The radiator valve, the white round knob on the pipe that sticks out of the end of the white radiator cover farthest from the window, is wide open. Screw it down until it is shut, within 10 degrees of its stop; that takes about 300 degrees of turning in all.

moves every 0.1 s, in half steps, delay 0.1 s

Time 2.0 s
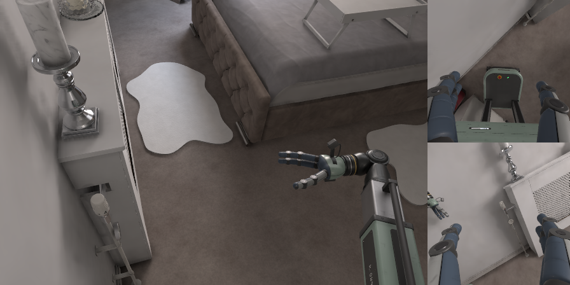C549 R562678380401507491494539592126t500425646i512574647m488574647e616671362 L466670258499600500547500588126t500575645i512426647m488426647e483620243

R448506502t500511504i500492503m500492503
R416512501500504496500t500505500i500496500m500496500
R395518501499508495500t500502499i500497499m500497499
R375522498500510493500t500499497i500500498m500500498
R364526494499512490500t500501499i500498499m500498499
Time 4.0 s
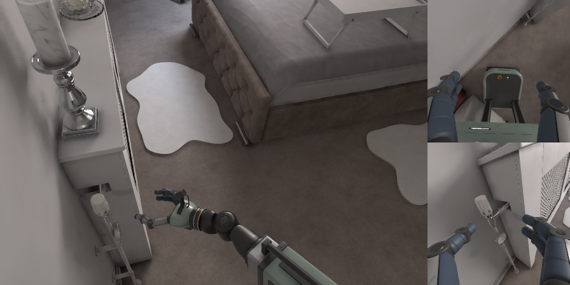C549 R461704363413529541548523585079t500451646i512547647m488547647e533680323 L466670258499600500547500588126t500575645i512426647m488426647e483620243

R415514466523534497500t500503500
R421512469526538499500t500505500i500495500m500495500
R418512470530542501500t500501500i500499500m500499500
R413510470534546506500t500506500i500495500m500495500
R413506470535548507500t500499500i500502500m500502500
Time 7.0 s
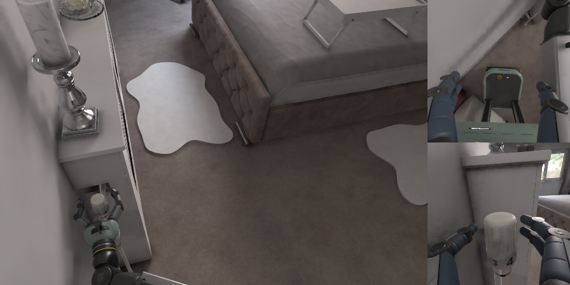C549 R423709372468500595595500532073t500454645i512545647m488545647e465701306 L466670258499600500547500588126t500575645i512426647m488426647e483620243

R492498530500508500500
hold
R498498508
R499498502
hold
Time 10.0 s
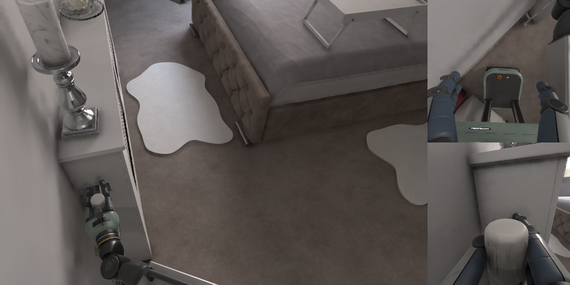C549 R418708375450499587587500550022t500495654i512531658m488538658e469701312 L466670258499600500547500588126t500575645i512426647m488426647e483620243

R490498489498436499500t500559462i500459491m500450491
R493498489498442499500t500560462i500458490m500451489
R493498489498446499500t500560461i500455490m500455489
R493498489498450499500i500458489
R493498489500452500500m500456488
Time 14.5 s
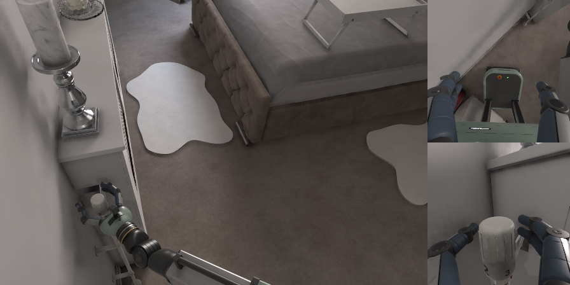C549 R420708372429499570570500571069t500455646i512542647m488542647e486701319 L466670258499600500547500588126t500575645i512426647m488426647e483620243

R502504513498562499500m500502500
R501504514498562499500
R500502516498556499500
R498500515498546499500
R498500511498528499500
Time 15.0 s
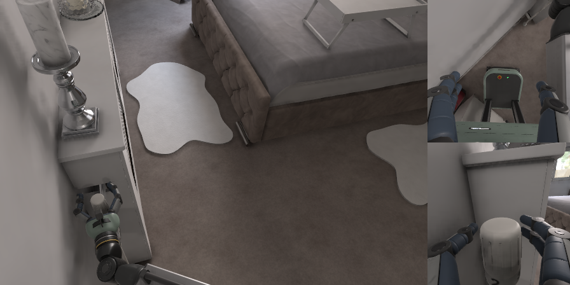C549 R421708376464500593593500536072t500455646i512544646m488544647e467701311 L466670258499600500547500588126t500575645i512426647m488426647e483620243

R500500504
hold
R500498500500502500500
R500498500
hold
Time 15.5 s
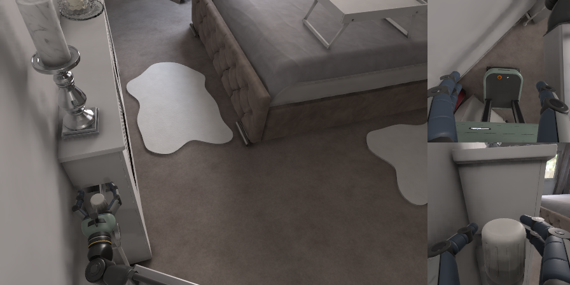C549 R421709377472500596596500528072t500455646i512544646m488544647e460701310 L466670258499600500547500588126t500575645i512426647m488426647e483620243

hold
Rt500505502i500498502m500498501
Rt500523505i500489506m500489506
Rt500546503i500477509m500476509
Rt500564492i500469507m500469507
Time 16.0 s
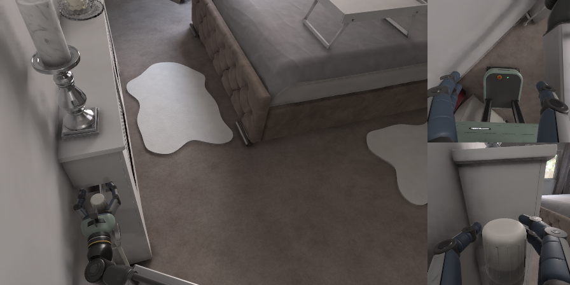C549 R421709377473500596596500527057t500466649i512540650m488540650e460701310 L466670258499600500547500588126t500575645i512426647m488426647e483620243

Rt500563482i500473504m500473503
Rm500483500
Rt500532482m500487499
Rt500545472i500477498m500481498
Rt500550468i500470497m500476497
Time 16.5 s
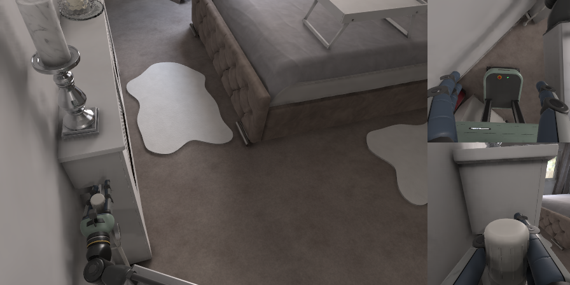C549 R420709377473500596596500527016t500500652i512536658m488529657e459701310 L466670258499600500547500588126t500575645i512426647m488426647e483620243

R503498499500494500500t500551465i500466496m500473497
R501498498500486500500t500552462i500466495m500470496
R498498496500472500500t500553463i500464494m500468496
R494498494502458501500i500464493m500464495
R491496492502444501500t500555461i500463493m500461494
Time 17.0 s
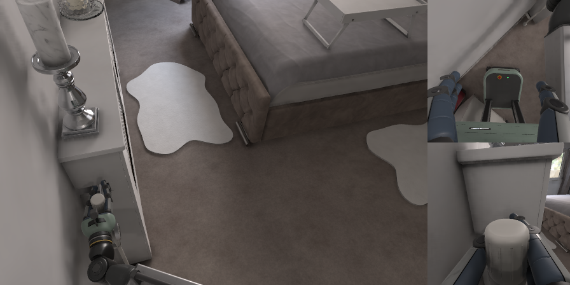C549 R420709377466500594594500534016t500498653i512527657m488535658e462701310 L466670258500600500547500588126t500575645i512426647m488426647e483620243

R488496488500434500500t500558461i500462492m500457494
R489496487500432500500i500461491m500455492
R490496485500434500500i500459490m500455491
R490496485500438500500i500460490m500448489
R490498485498444499500i500463490m500451490
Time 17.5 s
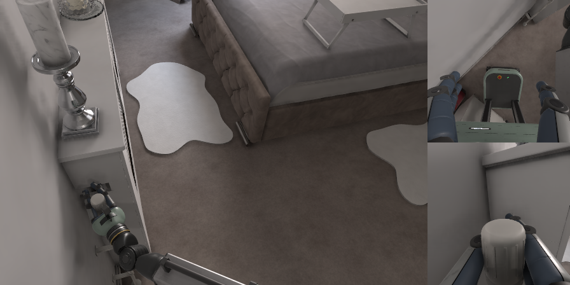C549 R417708374432499573573500568018t500491655i512519657m488534658e478701317 L466670258499600500547500588126t500575645i512426647m488426647e483620243

R492498486498450499500i500463489m500450489
R492498486498454499500t500567458i500460487m500450488
R493496484498454499500i500459487m500451487
R491496483498450499500t500568457i500464488m500451486
R492496482500446500500t500566457m500452485
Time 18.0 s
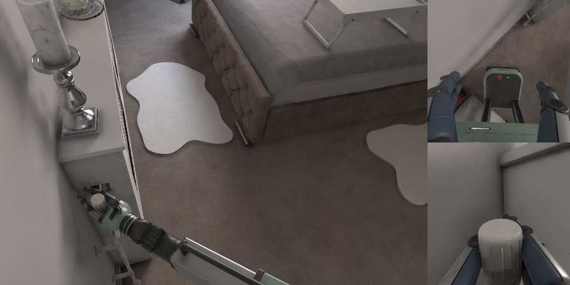C549 R415708372412499548548500588011t500490655i512516657m488521658e488701328 L466670258499600500547500588126t500575645i512426647m488426647e483620243

R494498478500438500500i500462488m500453482
R495498476498430499500
R496498475499428497500t500564459i500464488
R500500477499432497500t500564458i500461488m500458482
R502500478499440497500t500566459i500459488
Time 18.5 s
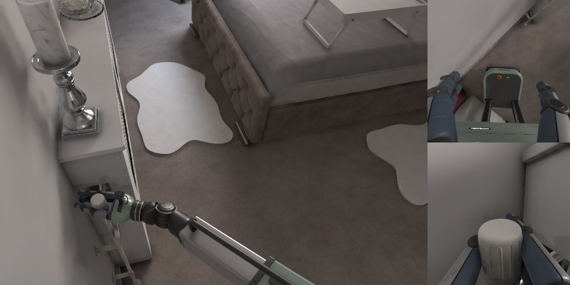C549 R414708367400499510510500600011t500487656i512519657m488511655e493701344 L466670258499600500547500588126t500575645i512426647m488426647e483620243

R504500481498450499500t500568459i500461486m500461483
R504500486500462500500t500567458m500464485
Rt500571458m500466486
R502498492500486500500t500570458i500464487m500468488
Ri500465486m500468488
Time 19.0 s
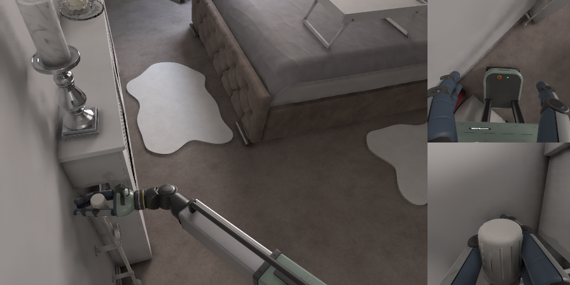C549 R414709364401501484484500599007t500485656i512510655m488508654e492701357 L466670258499600500547500588126t500575645i512426647m488426647e483620243

Rt500570457i500466487m500468488
Rt500568456i500466488
Rt500545480i500502501m500502501
Rt500532488i500511502m500511502
Rt500499500i500528500m500529500
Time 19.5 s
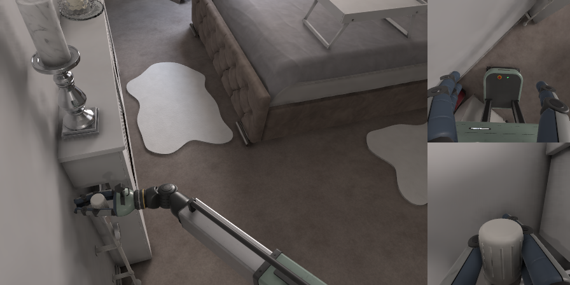C549 R415709364402501482482500598009t500493654i512519657m488519657e492701358 L466670258499600500547500588126t500575645i512426647m488426647e483620243

Rt500461502i500539494m500538494
Rt500432495i500539491m500539491
Ri500531492m500532492
Ri500521493m500520493
Rt500481493i500511496
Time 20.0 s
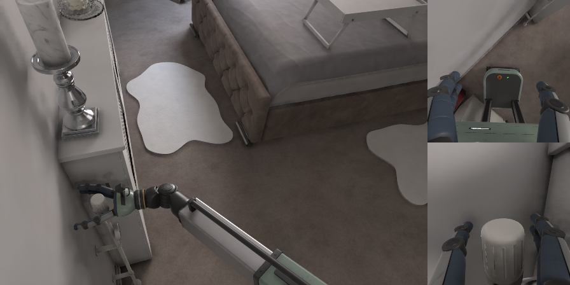C549 R415709364402501481481500598112t500438651i512566650m488567650e492701358 L466670258499600500547500588126t500575645i512426647m488426647e483620243

hold
R500498500500502500500t500500498i500496499m500496499
R505498508500514500500t500510499i500489499m500489499
R508498514500532500500t500511499m500489499
R514498520499552502500t500510499i500490499m500490499
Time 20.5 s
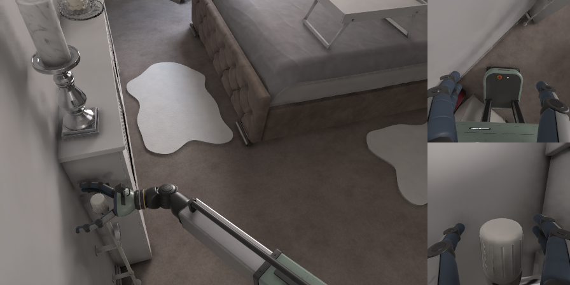C549 R415708365401500485485500599115t500433646i512565647m488565647e492701358 L466670258499600500547500588126t500575645i512426647m488426647e483620243

R516498521499564502500t500508500i500489500m500488500
R517498519500568500500t500506500i500488500m500487500
R515498514500564500500t500505500i500488500m500487500
R514500511500560500500t500506500i500490500m500495500
R511502509500554500500t500507500i500495500m500495500
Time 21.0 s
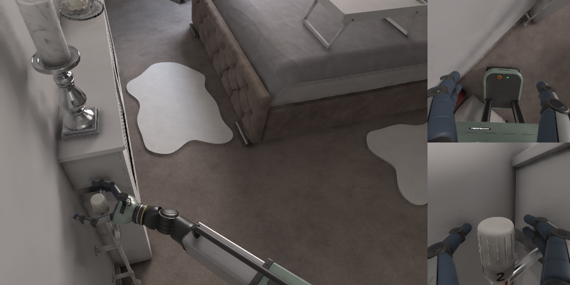C549 R418708370404499529529500596087t500444646i512549647m488548646e495701339 L466670258499600500547500588126t500575645i512426647m488426647e483620243

R508502507499548497500t500508500i500497500m500497500
R505500503499542497500t500499500i500498500m500498500
R503500502498540499500t500508500i500489499m500490499
R502500504500540500500t500503500i500499500m500499500
R503500506500544500500t500505500
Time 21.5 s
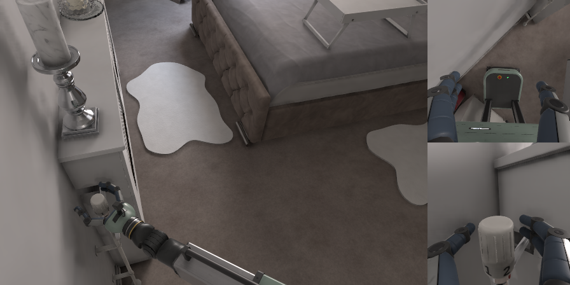C549 R420708371419499558558500581072t500452646i512541646m488542646e490700324 L466670258499600500547500588126t500575645i512426647m488426647e483620243

R504500509500552500500
R503502511498558499500
R504504514499562497500
R502504515498564496500
R500504516498558499500
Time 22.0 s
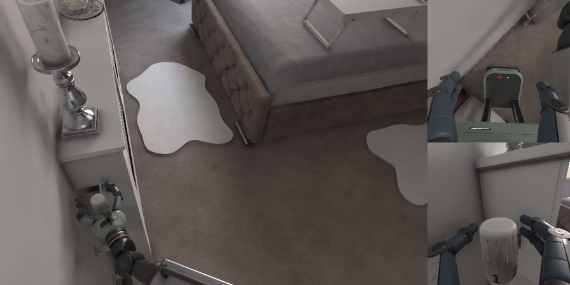C549 R421708374446499584584500554072t500454646i512544647m488544646e477701314 L466670258499600500547500588126t500575645i512426647m488426647e483620243

R498502515498550499500
R498500511498534499500
hold
R501498503500508500500
hold
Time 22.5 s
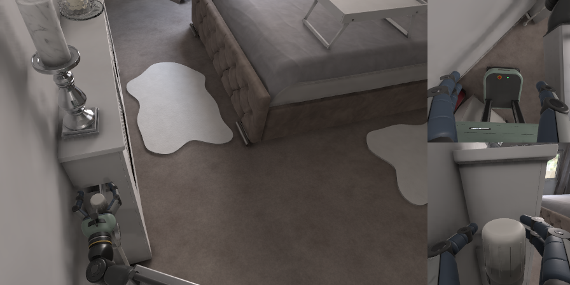C549 R421709377472500596596500528072t500454646i512544647m488544646e461701310 L466670258499600500547500588126t500575645i512426647m488426647e483620243

hold
hold
Rt500502500m500499501
Rt500513504i500494504m500494504
Rt500537505i500485507m500481508
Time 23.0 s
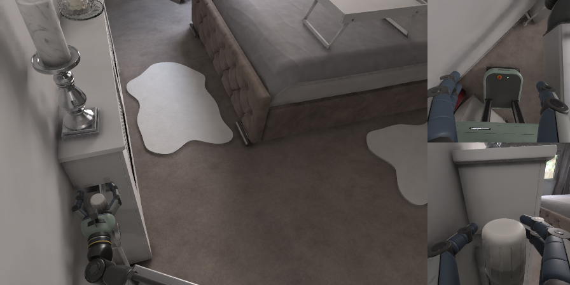C549 R421709377473500596596500527071t500455646i512544647m488544647e460701310 L466670258499600500547500588126t500575645i512426647m488426647e483620243

Rt500559498i500472508m500474508
Rt500571483i500470506m500473505
Ri500477502
Rt500532483
Rt500541474i500478498m500484499
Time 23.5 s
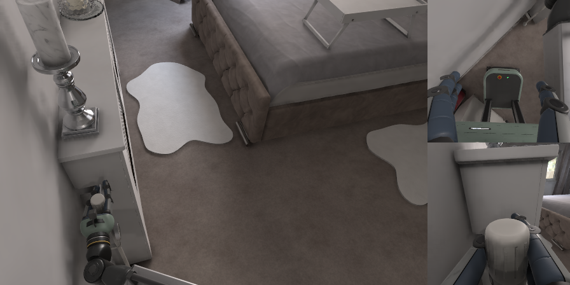C549 R420709377472500596596500528011t500502652i512532657m488529657e460701310 L466670258500600500547500588126t500575645i512426647m488426647e483620243

R506498501t500546470i500475498m500480499
R506498501500498500500t500548467i500472497m500476498
R504498500500490500500t500549464i500467496m500472498
R501498498500480500500t500549463i500464496m500468497
R498498496500466500500t500549464i500461494m500464496
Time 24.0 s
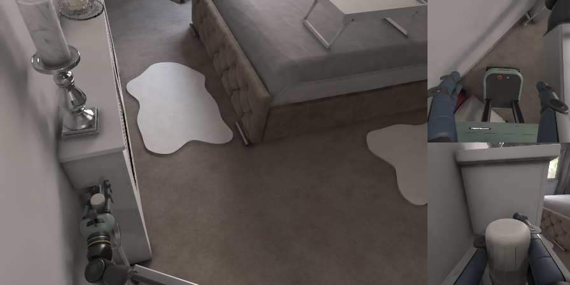C549 R420709377470500595595500530016t500503651i512533658m488538658e460701310 L466670258500600500547500588126t500575645i512426647m488426647e483620243

R494498494500452500500i500460493m500460496
R489496491500438500500t500551463i500458492m500459494
R488496488500430500500t500550464i500458491m500456493
R489496487500432500500i500458490m500452492
R491496488500438500500t500554464i500456489m500453490
